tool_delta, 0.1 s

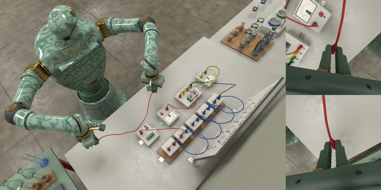R -328 874 279, 7 100 -1, 38 -3 -93, 10. L -34 878 557, 2 100 -4, -92 3 38, 10. Base. Camera 1854, -9 85 51, 99 11 0

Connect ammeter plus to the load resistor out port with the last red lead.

R523495488499516509490 L501496488501515490490 B500500500
